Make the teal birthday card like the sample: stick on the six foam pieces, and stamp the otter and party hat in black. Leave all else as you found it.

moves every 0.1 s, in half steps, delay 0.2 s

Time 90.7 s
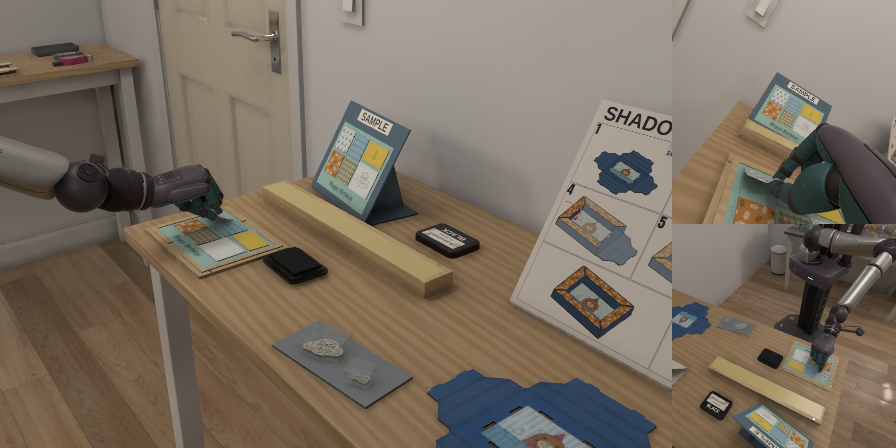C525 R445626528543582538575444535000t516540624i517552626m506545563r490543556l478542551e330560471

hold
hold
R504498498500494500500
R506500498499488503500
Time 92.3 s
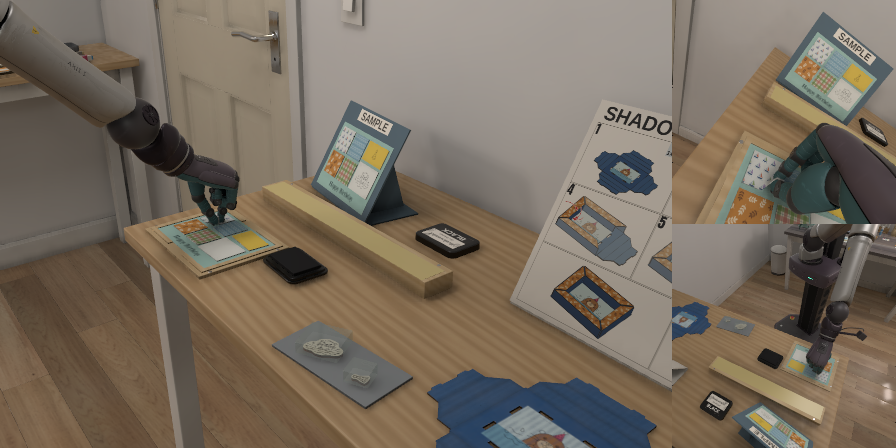C525 R447629528499600510587496550000t516541624i517552626m506545563r490543556l478542551e376518463

hold
Rt504509497i501491497
hold
hold
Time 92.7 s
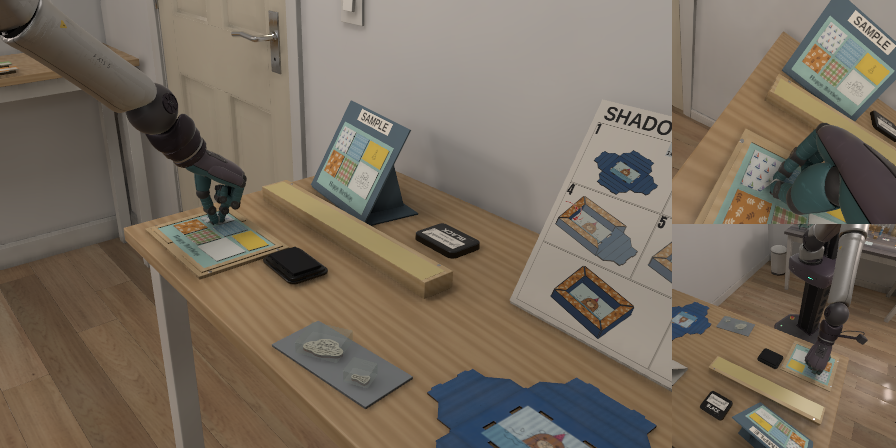C525 R447629529490599503587507550000t516540625i517551625m506545563r490543556l478542551e387517460

Rt502505499i500496499
R494512496t500501500i500501500
Rt500498500i500503500
R496514495t501496500i500505500
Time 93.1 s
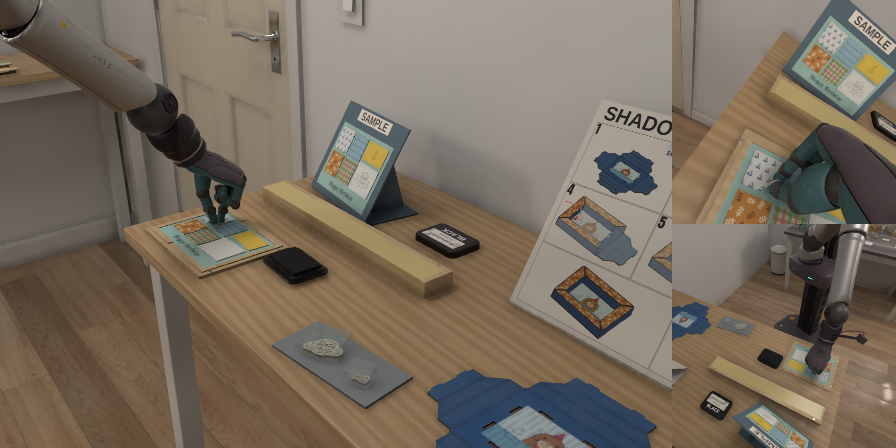C525 R447629529490599503587507550000t516539625i517551626m506545563r490543556l478542551e387517460

R496512495t501491499i499513499m500499503r500499502l500499502
R494510496t500489499i498519499m500500506r500497503l500498504
Rt500489499i497523498m500500506r500498506l500499503
R491504495498500501500t500491499i497523500m500497505r500499504l501498503
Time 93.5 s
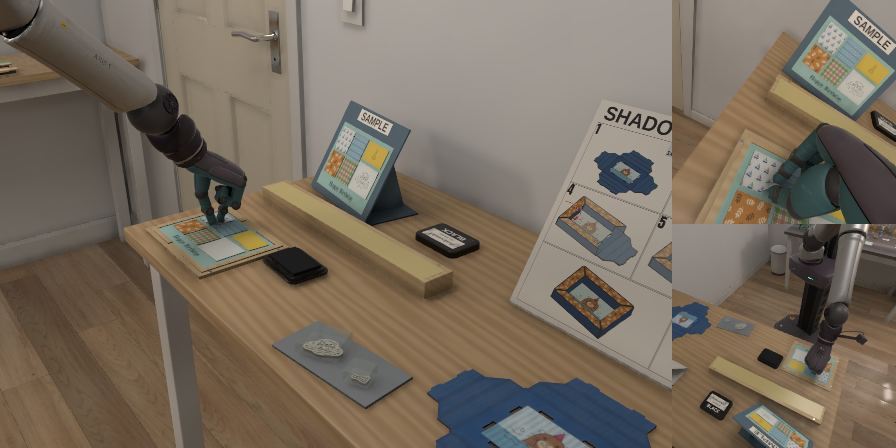C525 R447629529490599504587507550000t516534625i517551625m506544564r490542557l478541552e388517460

R485498491488500498500t500492500i496521502m500498504r500500503l501498503
R475494486474498495500t501504499i499507503m500500504r500500504l501499504e469506513
R468496485465498493500t501518496i501489500m500502500r500501501l500501501e456512520
R467500483462500492500t502527492i504475495m500500497r500501498l501501498e457518522
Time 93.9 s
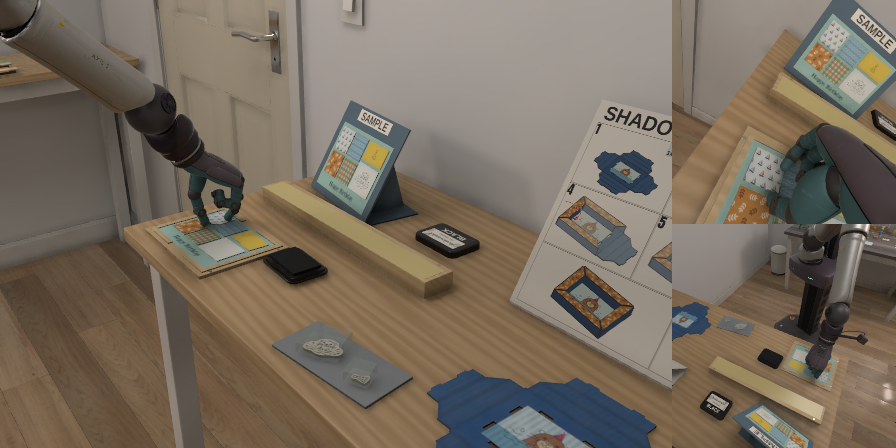C525 R446629528490599502586508550014t515526623i515568622m506542571r490540562l479539556e387517460

R473502487474500493500i503477495m500500497r500500497
R481500497485500495500t501511496i502488496m500500497r500500497l501501498
R485498511t501506498i501492497m500500497r500500497l500501498
R481498523t499484505i498509504m500500502r500500502l500500502
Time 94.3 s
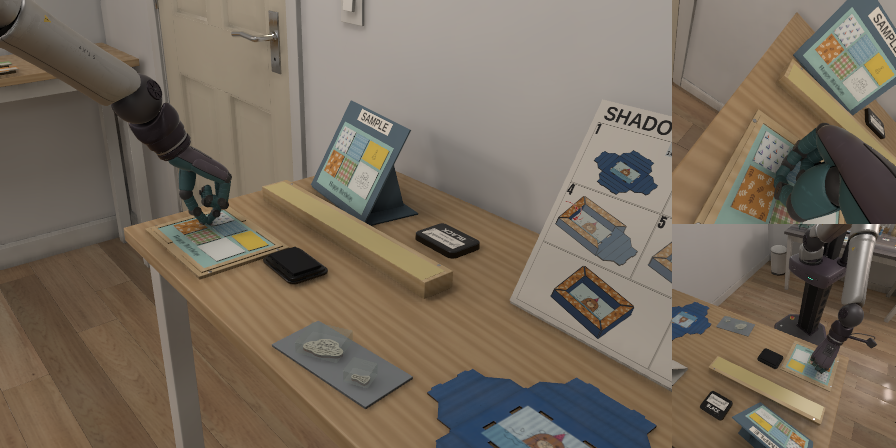C525 R441629525494598483587514548000t516545619i517555622m506543569r490540561l479539555e380518463

R477498533l500500502
R476498536i498509503
R490498534i499507502m500500502r500500502l500500502
R511500528i499508502m500500502r500500502
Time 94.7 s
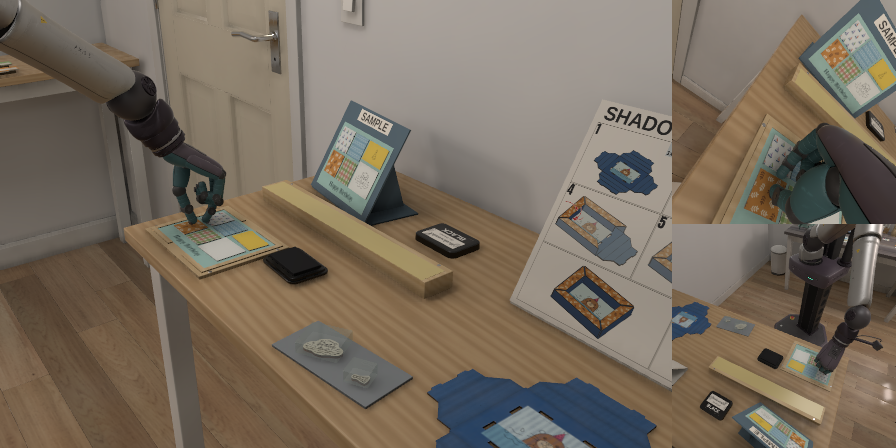C525 R439629529495598481587514548004t515532623i516559624m506543570r490540562l479540557e378520464

R524502505m500500502l500500502
R530502483i499507501m500500502r500500502
R529504466l500500501
R531504459i499508501m500501501
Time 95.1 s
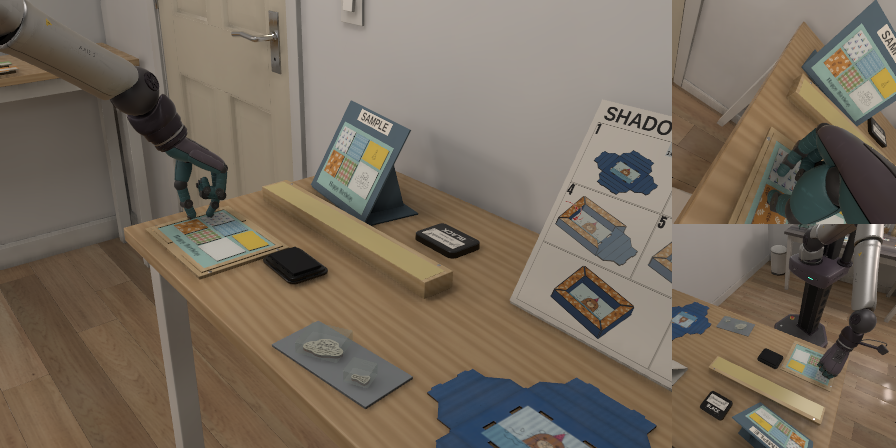C525 R440628533495598481587514548008t515529624i516561625m506543573r490540564l479540558e379523466

R533504474i499507501l500499501
R530504494
R515504515i498506501
R497504529
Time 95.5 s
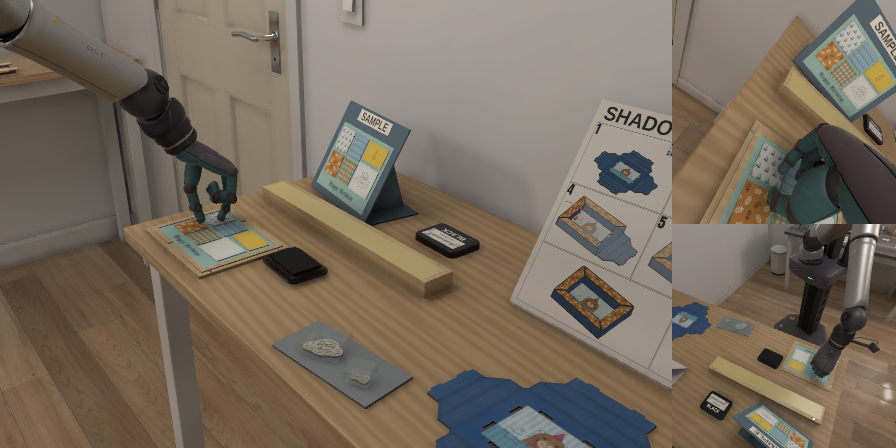C525 R445628529495598481587513548011t515529624i516564625m507544574r490540566l478539560e382521464

R480504536
R472502537
R476494525i499503501
R484486513
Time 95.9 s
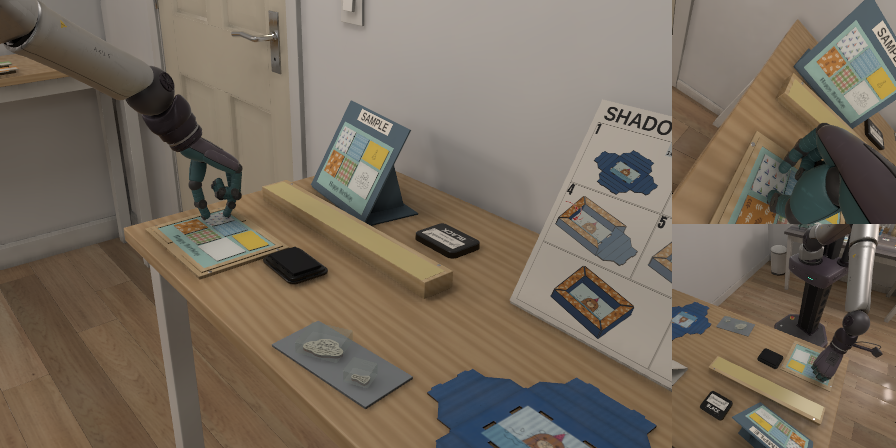C525 R445628533495598481587513548012t515529624i515567625m507544574r490540566l478539560e383524466

R493484503i500500501
Ri500497500
Ri501496499
Ri501496499
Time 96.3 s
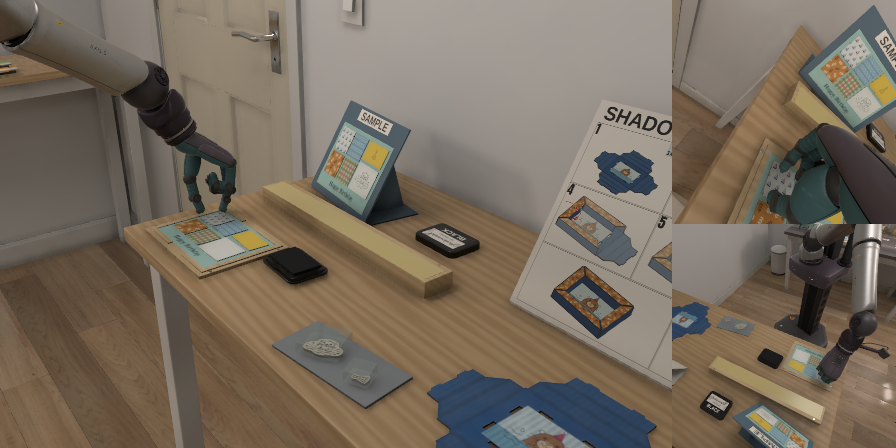C525 R443626536495598481587514548013t515529624i514569627m507544574r490540566l478539560e382525466

hold
hold
R505474485497496497500t500488500i500512500
R512452467496492495500t500478500i500522500
R529448434492486490500
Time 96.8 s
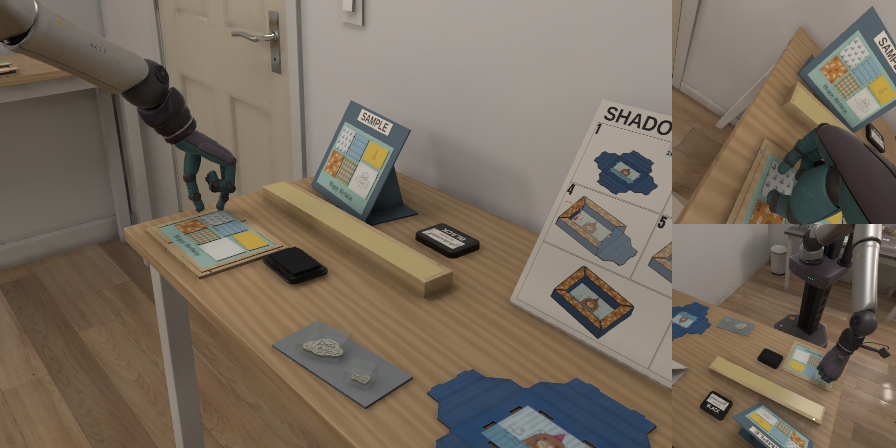C525 R443626536495598481587514548011t515529624i515565626m507544574r490540566l478539560e382524466

R541460405488482487500
R552478384483478485500
R555486376482476483500
R556492373484476483500
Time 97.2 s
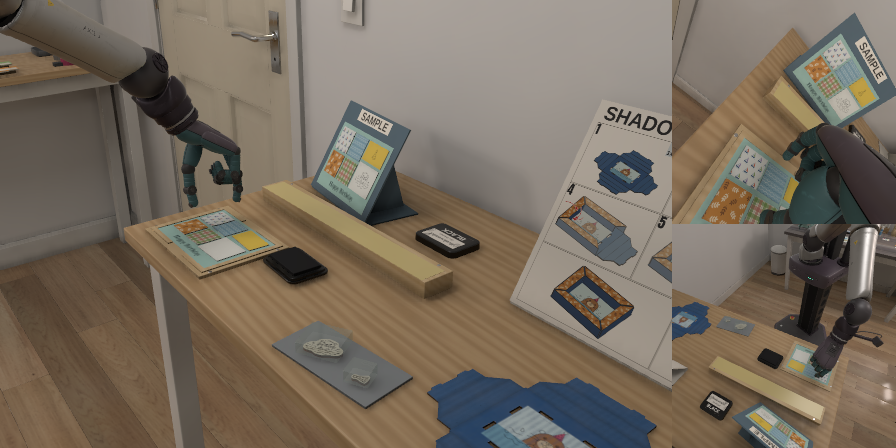C525 R447619528500597477584512553042t515508624i515586626m506544574r490540566l478539560e381517461

R554494374484476483500
R554496372485474480500
R554498372485474480500
R554500372485474480500
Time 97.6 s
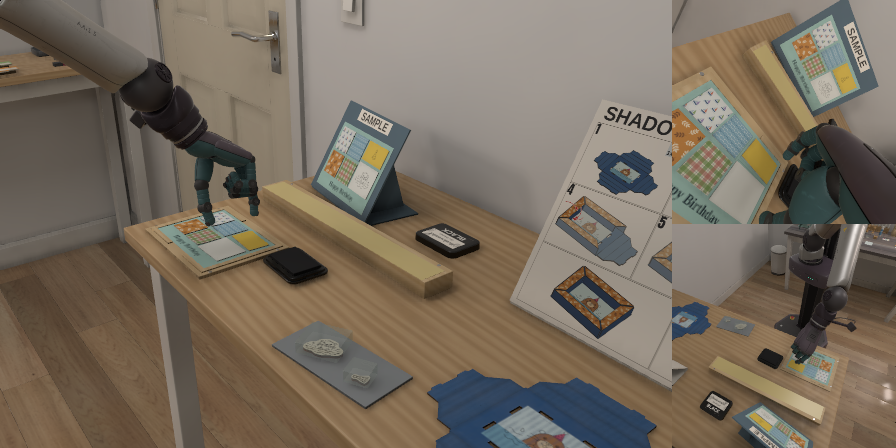C525 R458618505515594468576510564044t515507624i515587626m506544574r490540566l478539560e382510455

R554500372487474479500
R556502371487474479500
R556500371489474479500
R555500370489476479500
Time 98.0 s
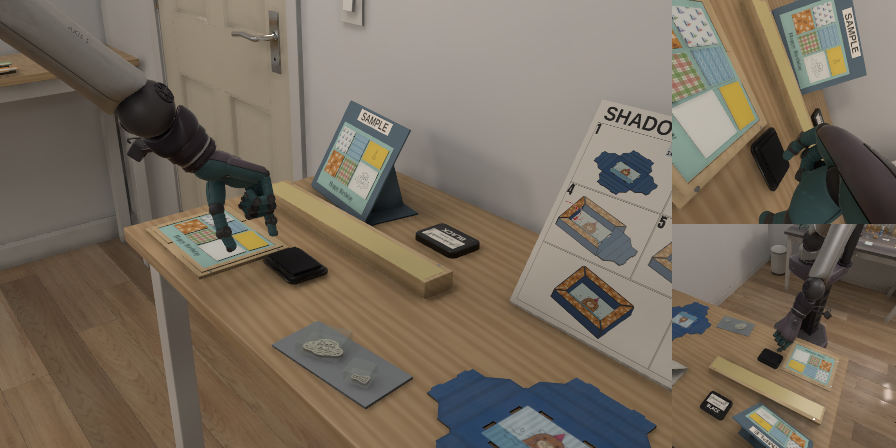C525 R466618487528589465568507573044t515507624i515587626m506544574r490540566l478539560e380506452

R553500370491476478500
R554500372490476476500
R554502374493476477500
R551508382493476477500e540574551
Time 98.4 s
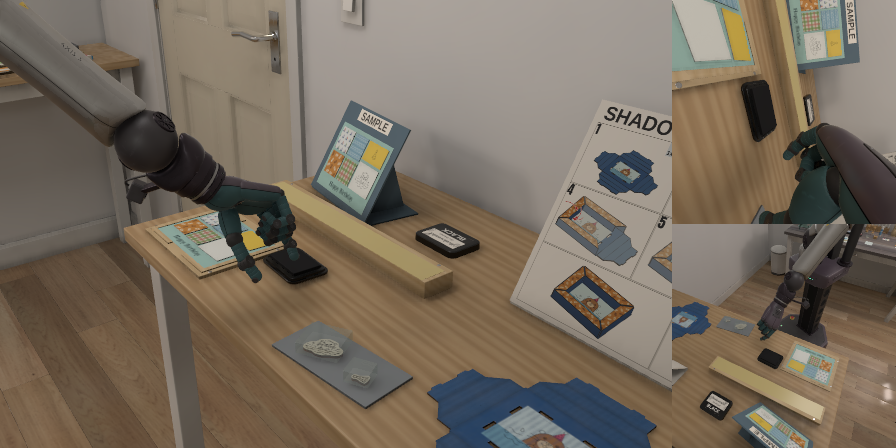C525 R477618464546582465556504583044t515507624i515587626m506544574r490540566l478539560e378509455

R545512393494478481500e556576542
R537516409495482483500
R529516428497486486500
R520512453
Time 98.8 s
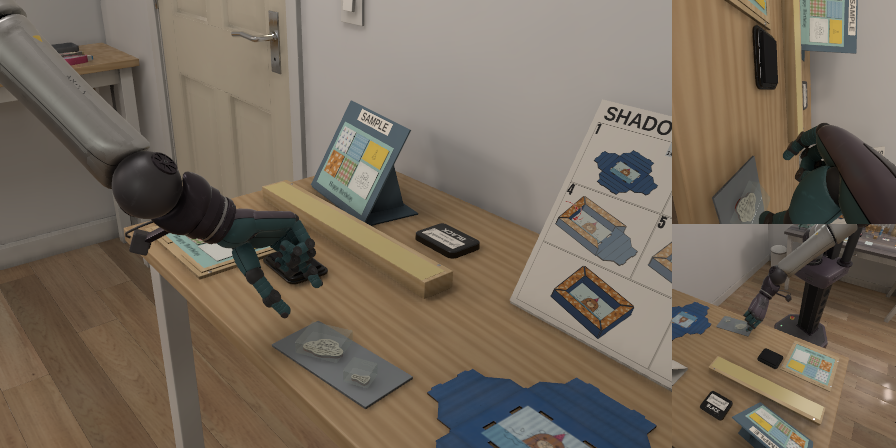C525 R486619445559574469545501589044t515507624i515587626m506544574r490540566l478539560e384520463

R509506475
hold
hold
hold
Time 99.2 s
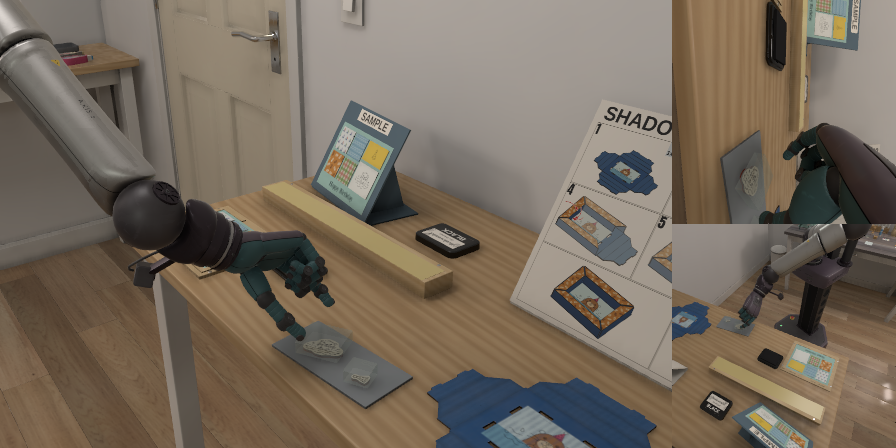C525 R490621438564571471541500591044t515507624i515587626m506544574r490540566l478539560e391528466

R507518497
R515536494502498499500
R519548492
R517544493
R509528494
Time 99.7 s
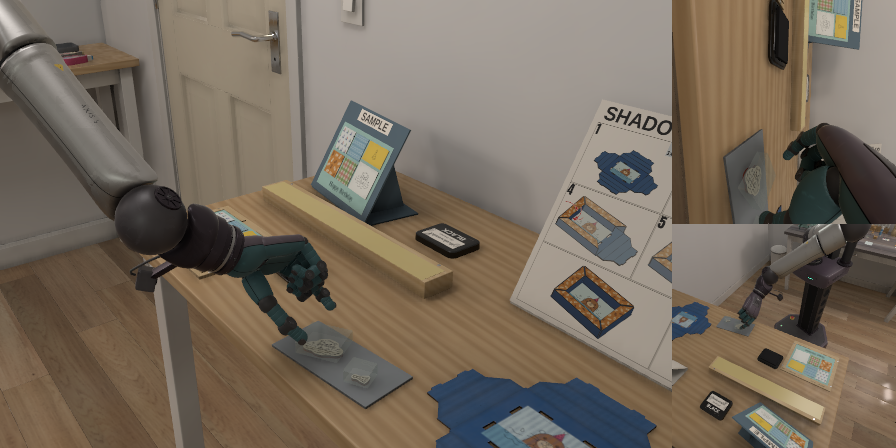C525 R491623438564571471541500591044t515507624i515587626m506544574r490540566l478539560e393530467

R503514497
hold
hold
hold
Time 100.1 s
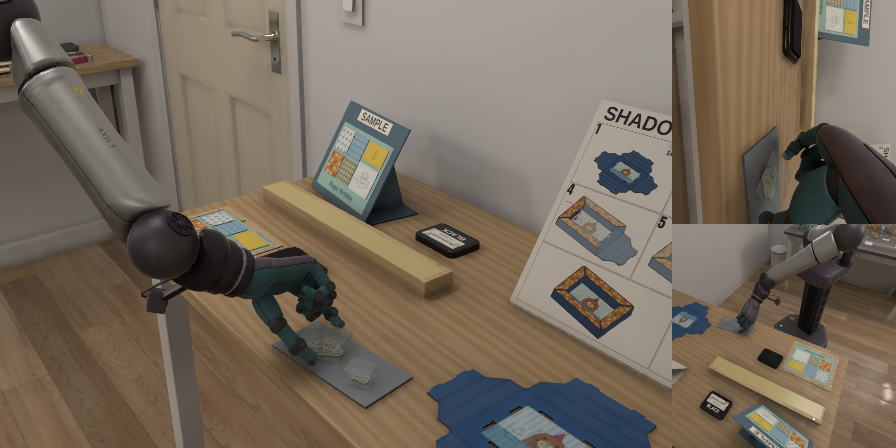C525 R493629437565571472540500592044t515507624i515587626m506544574r490540566l478539560e397536468

Rt500506500i500496500
hold
Rt500506500
Rt500504500i500496500
Rt500504500i500496500
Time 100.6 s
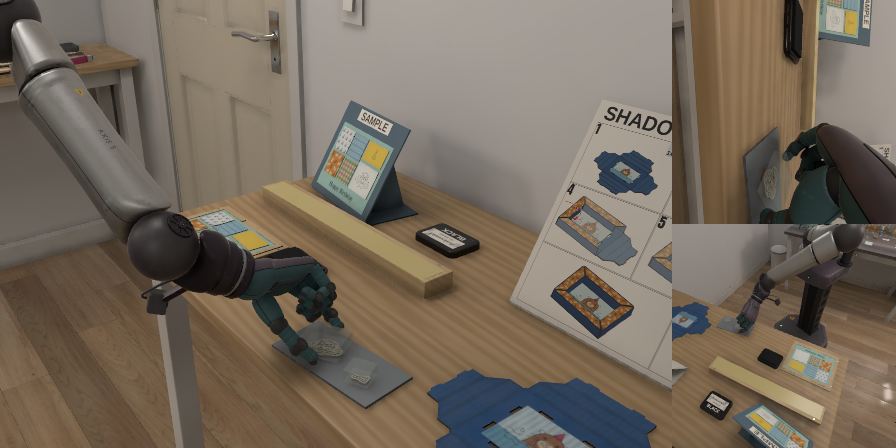C525 R493629437565571472540500592038t515511624i515584626m506544574r490540566l478539560e397536468

Ri500496500
Rt500503500i500495500
Rt500499500i500495500
Rt500505500i500494499
Rt501519497i501483497m500500498r500500498l501501498
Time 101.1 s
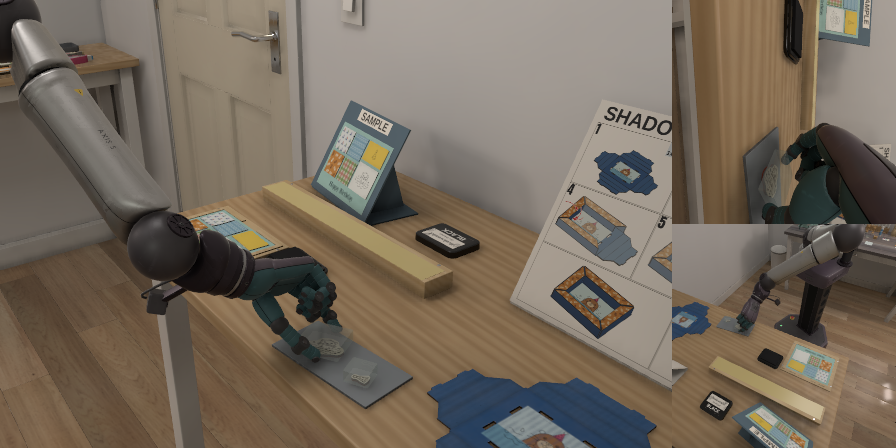C525 R493629437565571472540500592032t515515624i515579626m506544574r490540566l478539560e397536468

Rt502532492i503472492m500500497r500500497
Rt503535490i504469490m500500497l501500497
R497494499t503536489i505466489m500500497r500500497l501500497
R497476503499502498500i504466489m500500497r500500497
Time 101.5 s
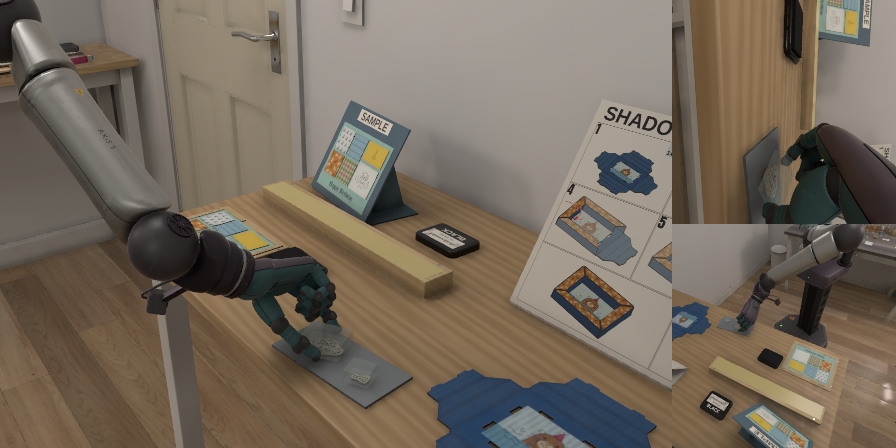C525 R493629437565571472540500592029t515517624i515576625m506544572r490540564l479540558e397536468

R496456512499504498500t503535490m500500497l500500498e468464496
R490444543500510500500m500500497r500500497l500500498e436452498
R483444576500518500500
R476460609500524500500m500500497r499501497l500501498
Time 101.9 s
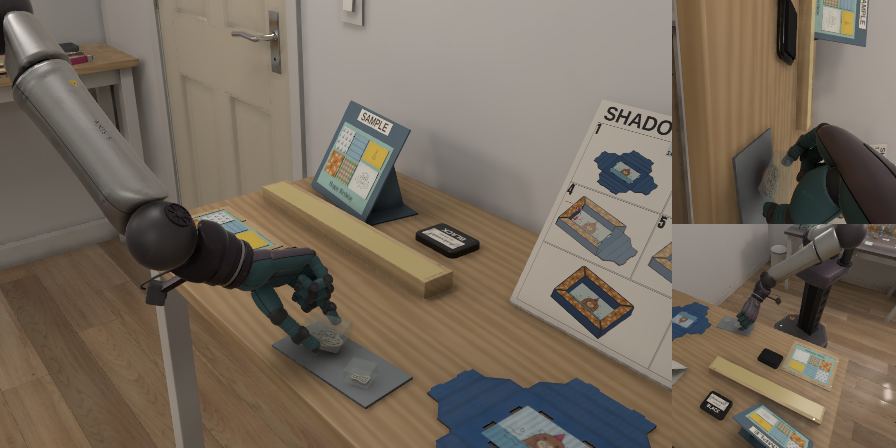C525 R493625438565570471541500591028t515517624i514576625m507544568r491540561l479540555e395534468

R472474626500528500500
R470488633500530500500t502535489m500500497l500501498
R469494636500530500500
R468498634500530500500m500501498r500501499l500501498
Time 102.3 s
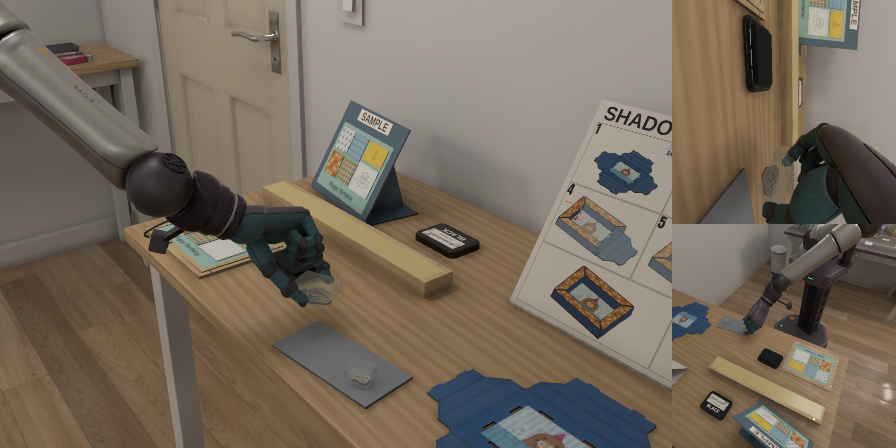C525 R489619455560571463553500585028t516517624i514576625m507544565r490541558l479541553e381527468

R469500629500528500500
R472506617500526500500
R475512603500522500500t501535490r500501499
R480516584500518500500
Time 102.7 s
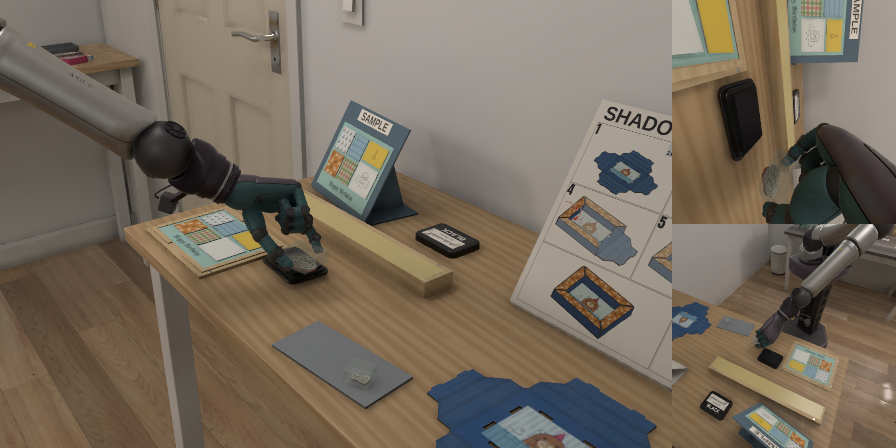C525 R484619477553571453566500575029t516517624i514576625m507545563r490542557l478542551e369529470

R484514567501514497500
R491510541501510497500
hold
R498500505500502500500
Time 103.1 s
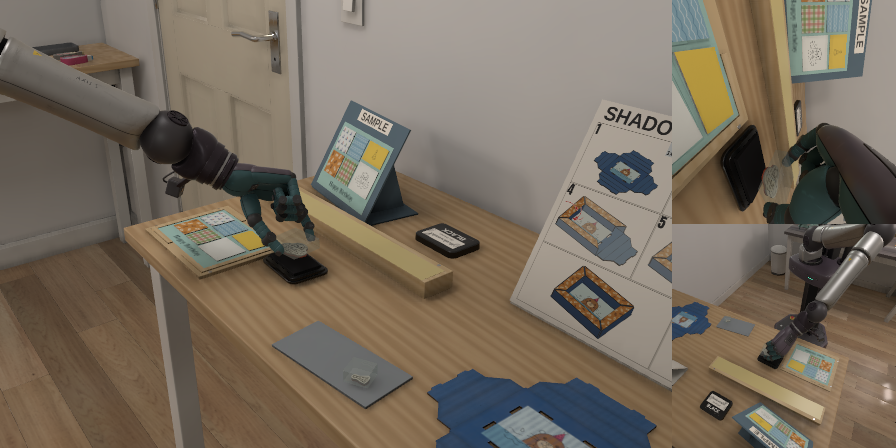C525 R481621490548571448573500568029t515517624i514576625m507545563r490542556l478542551e366536473

hold
hold
hold
R498504496
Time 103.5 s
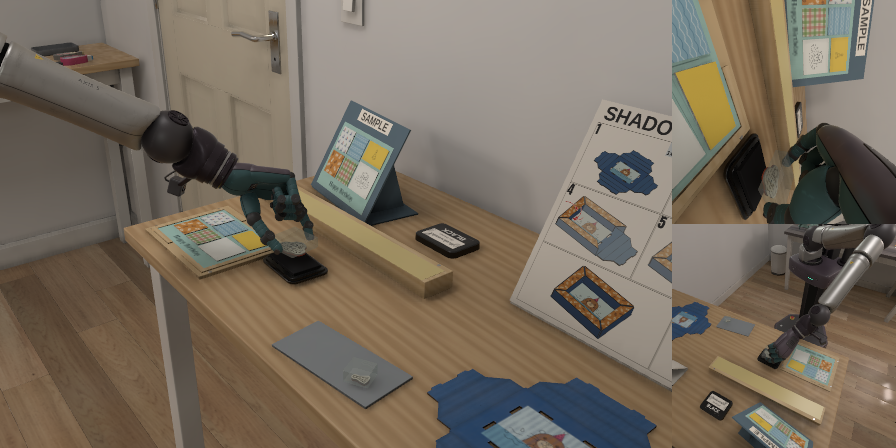C525 R481622492548570447575500567029t515517624i514576625m507545563r490542556l478542551e365538474

R498510496501498502500
R498518496
R498520496
R498520496
R499518498
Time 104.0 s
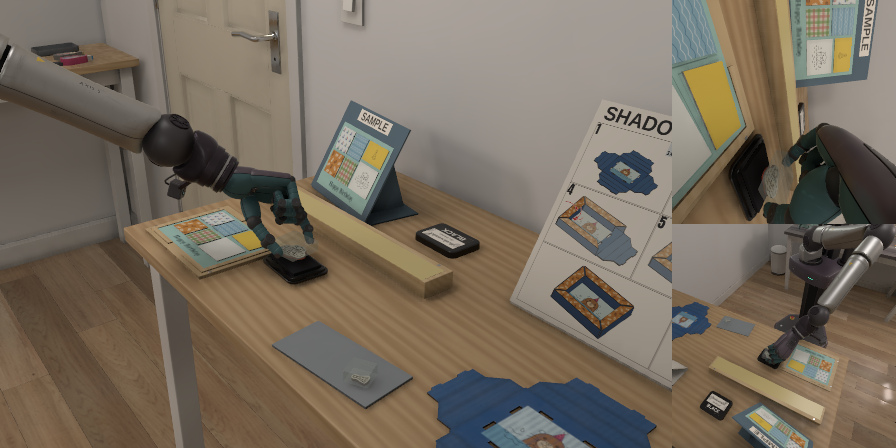C525 R481624492547571448574500567029t515517624i514576625m507545563r490542556l478542551e366539475

R499516498t501535489r500501500
R499512498
hold
hold
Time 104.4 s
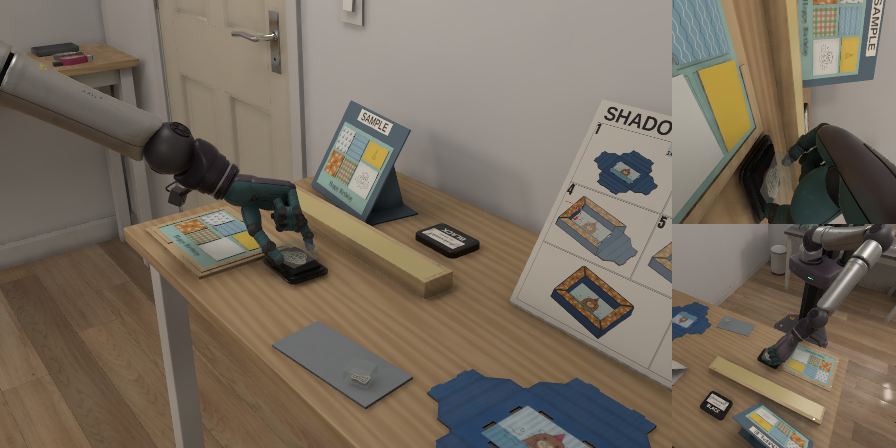C525 R481627492548571448574500567029t512517624i514576625m507545563r490543556l478542551e366541475

R498500496
R497490497
R489470500
R477454507
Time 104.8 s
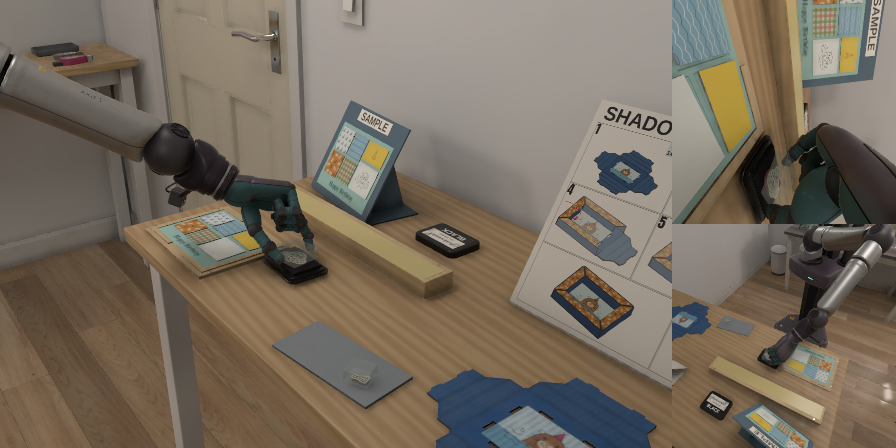C525 R481627492548571448574500567029t511517624i514576625m507545563r490543556l478542551e366542476

R446450522500504500500t506535490
R414460537500508500500
R392476546500510500500
R385488551500510500500
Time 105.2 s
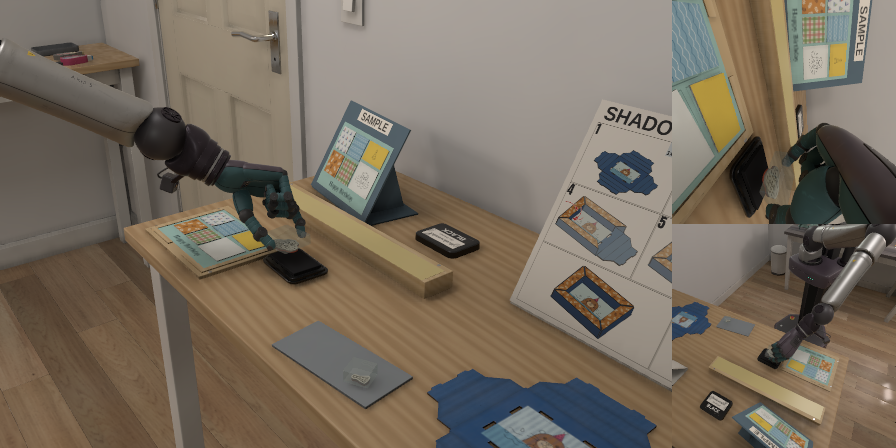C525 R478622494547571448574500567029t512517624i514576625m507545563r490543556l478542551e363537474

R397508544500510500500
R414526537
R435536526500506500500
R454538519
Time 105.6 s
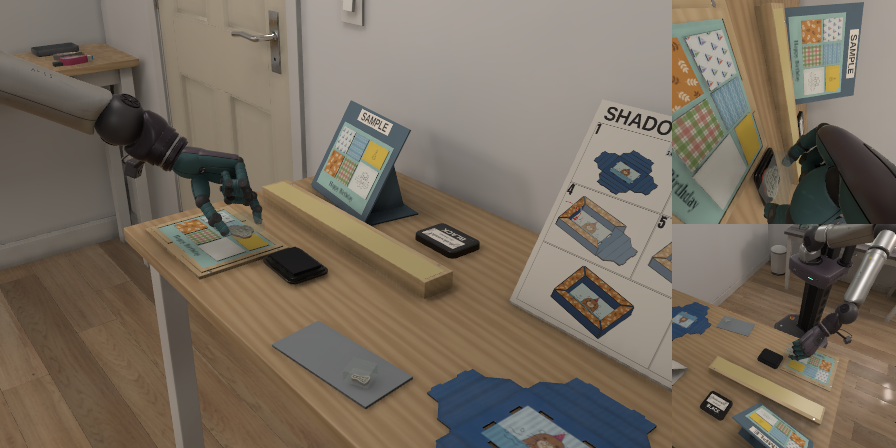C525 R458620502544571445578500562029t514517624i514576625m507545563r490543556l478542551e350537472

R472526511
R486514503500502500500
hold
hold
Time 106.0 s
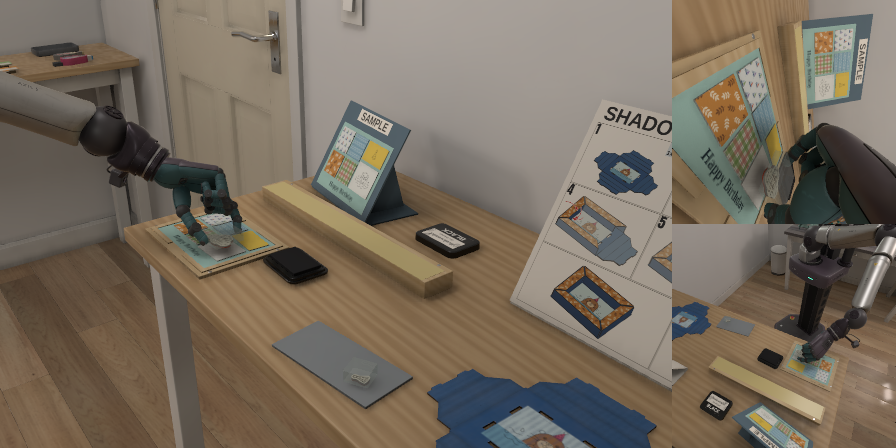C525 R451625506543571444579500561029t514517624i514576625m507545563r490543556l478542551e345542472

hold
R499504498500502500500
R501510497
R501516497
R501516497
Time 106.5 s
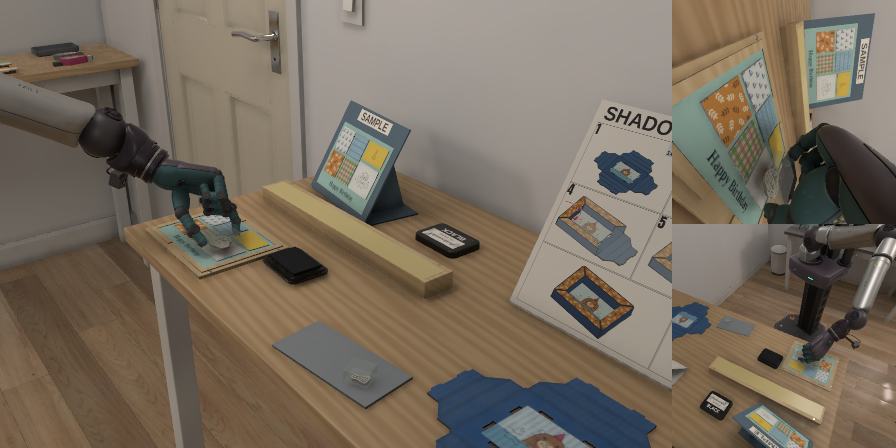C525 R451626506543571444580500560029t514517624i514576625m507545563r490543556l478542551e345543473

R499514498
R499512498
hold
hold
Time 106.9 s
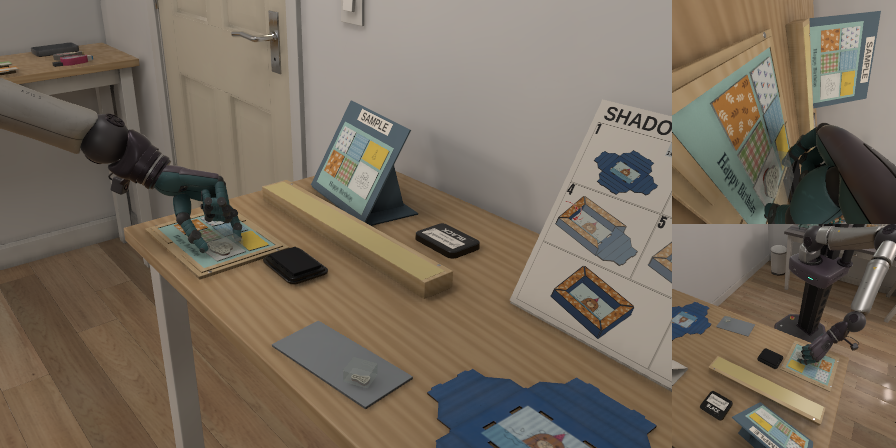C525 R451628506542571443580500560029t513517624i514576625m507545563r490543556l478542551e345545473

R499508498
R499508498498500501500
hold
hold
hold
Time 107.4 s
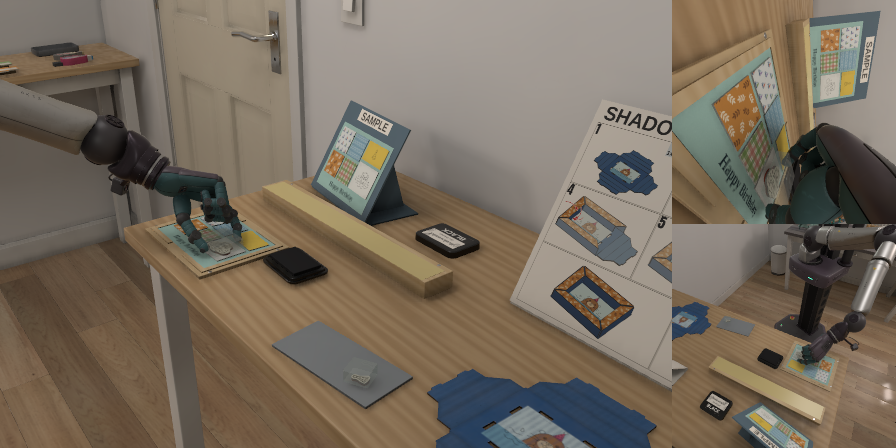C525 R451629506543571443580499560029t512517624i514576625m507545563r490543556l478542551e345545474

R499496498
R500484496
R503464490501498502500
R511448478500496500500
